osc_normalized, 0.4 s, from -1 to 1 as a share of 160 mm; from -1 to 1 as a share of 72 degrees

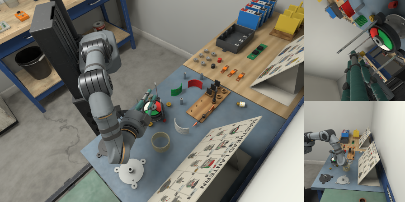R 245 -335 999, 55 82 -15, 0 -18 -98, 26. Base. Camera 193 -894 1667, 6 62 -78, 96 -25 -12

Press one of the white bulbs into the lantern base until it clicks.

[-0.008, 0.010, -0.254, 0.134, 0.000, -0.009, 1.00, 0.000, 0.000, 0.000]
